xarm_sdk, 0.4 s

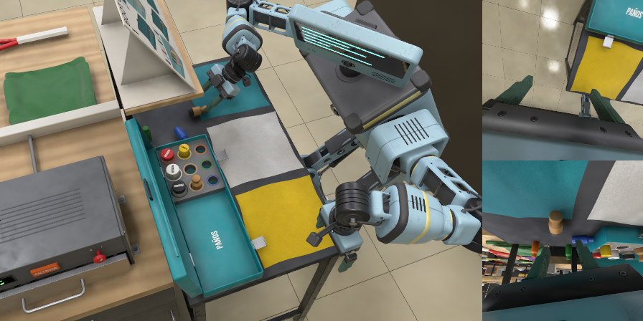R 518 -216 79, 71 1 -71, -22 95 -20, 49. L 406 439 229, 0 0 -100, 0 -100 0, 110. Base. Camera 819 783 1278, -23 -51 -83, -94 35 5
right.set_servo_cartesian([518.5, -216.4, 79.0, -163.9, 42.7, -155.9])
right.set_gripper_position(379)
left.set_servo_cartesian([406.3, 439.3, 229.0, 180.0, 0.0, 0.0])
left.set_gripper_position(850)
base.move(0.0, 0.0, 0.0)

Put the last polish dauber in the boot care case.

right.set_servo_cartesian([512.7, -232.1, 53.3, -177.4, 45.2, -175.0])
base.move(0.0, -0.1, 0.0)
